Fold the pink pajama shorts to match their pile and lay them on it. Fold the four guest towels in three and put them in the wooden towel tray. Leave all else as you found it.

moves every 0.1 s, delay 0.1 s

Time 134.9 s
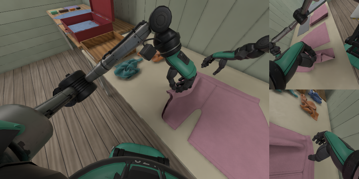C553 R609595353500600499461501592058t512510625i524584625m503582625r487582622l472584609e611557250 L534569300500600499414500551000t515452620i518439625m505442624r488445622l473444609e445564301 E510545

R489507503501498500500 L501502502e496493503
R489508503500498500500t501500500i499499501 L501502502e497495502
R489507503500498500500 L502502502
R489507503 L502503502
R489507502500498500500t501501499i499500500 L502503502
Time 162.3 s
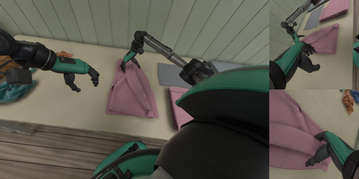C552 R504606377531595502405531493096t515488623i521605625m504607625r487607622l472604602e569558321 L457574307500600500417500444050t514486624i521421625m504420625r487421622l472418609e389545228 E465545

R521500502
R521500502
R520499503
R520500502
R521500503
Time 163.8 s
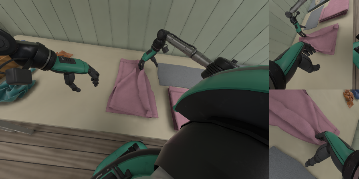C552 R535603381531595502405531493096t515488623i521605624m504606625r487607622l472604602e587551314 L457574307500600500417500444050t514486624i521421625m504420625r487421622l472418609e389545228 E465545

R508480501
R507479501
R505481501
R503486500
R501492500
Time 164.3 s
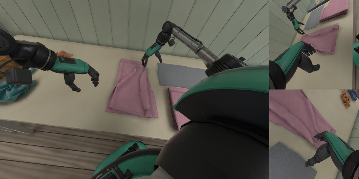C552 R540593381531595502405531493096t515488623i521605625m504606625r487607622l472604602e589547314 L457574307500600500417500444050t514486624i521421625m504420625r487421622l472418609e389545228 E465545

hold
hold
hold
hold
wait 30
R494500503500501500500
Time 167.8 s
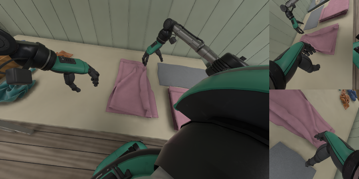C552 R540591381531595502405531493096t515488623i521605625m504606625r487607622l472604602e589547314 L457574307500600500417500444050t514486624i521421625m504420625r487421622l472418609e389545228 E465545

R487501507500502500500
R480502510500503500500
R477503512500504500500
R476505511500504500500
R478507510500504500500
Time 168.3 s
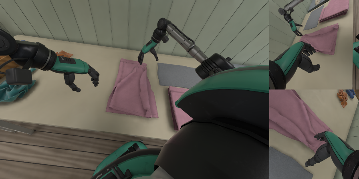C552 R531593386531595500405531498096t515488623i521605625m504606625r487607622l472604602e581550318 L457574307500600500417500444050t514486624i521421625m504420625r487421622l472418609e389545228 E465545

R480509509501504500500
R482510507501504500500
R483511505500504500500
R485512504500504500500
R487515502
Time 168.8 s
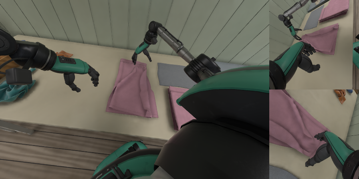C552 R521598390531595497405531505096t515488623i521605625m504606625r487607622l472604602e572554322 L457574307500600500417500444050t514486624i521421625m504420625r487421622l472418609e389545228 E465545

R490518501
R493517500
R495513500
R495507501
R494502501
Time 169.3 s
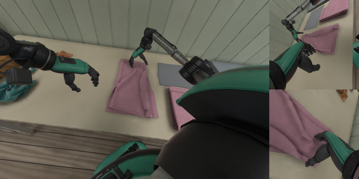C552 R517606390531595497405531506096t515488623i521605625m504606625r487607622l472604602e568557322 L457574307500600500417500444050t514486624i521421625m504420625r487421622l472418609e389545228 E465545

R491499501
R489499501
R488499502
R488499502
R489500501e492497503
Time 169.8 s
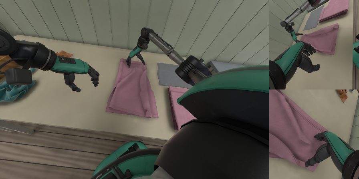C552 R512606391531595497405531506096t515488623i521605625m504606625r487607622l472604602e564557324 L457574307500600500417500444050t514486624i521421625m504420625r487421622l472418609e389545228 E465545

R488499501e493497503
R488499501
R488500501
R489500502
R489500501
